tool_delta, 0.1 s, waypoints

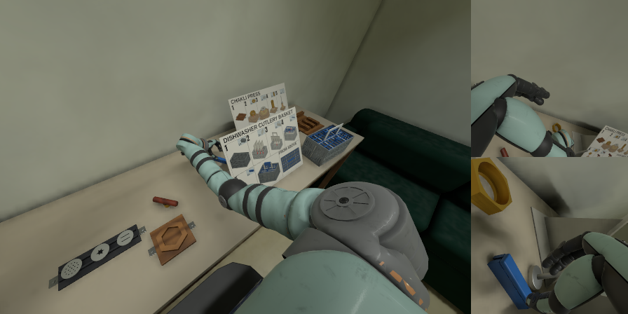R -64 547 570, 47 88 3, 34 -21 92, 36, tips 12 15 105, 18 64 106, 3 64 105. L -335 78 204, 73 22 65, 68 -40 -62, 81, tips 13 10 103, 18 -89 104, 3 -89 105. Base. Head -38 42. Camera 1442, 3 70 71, 100 -4 0

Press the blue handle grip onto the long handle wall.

R500500499500500500499t500500500i500500500m500500500 L500500500500500500500 B500501500 E501501
